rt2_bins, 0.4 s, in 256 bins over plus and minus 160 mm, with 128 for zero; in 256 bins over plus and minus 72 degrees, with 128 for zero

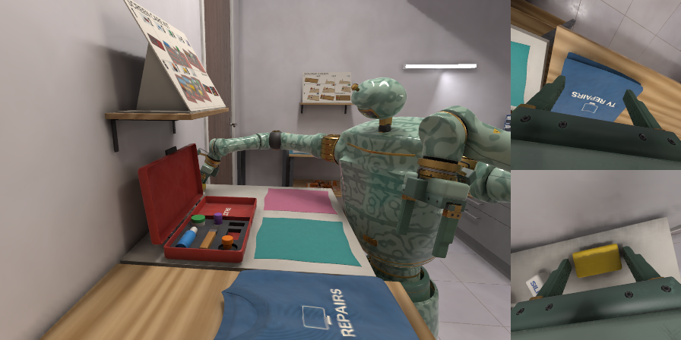R 576 -626 30, 37 -28 -89, -58 -82 2, 85. L 450 324 167, 20 2 -98, 38 92 9, 96. Base. Camera 969 608 427, -47 -85 -24, -87 49 1

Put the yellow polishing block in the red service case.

0 128 128 128 128 128 128 111 128 128 128 128 128 128 33 128 128 128
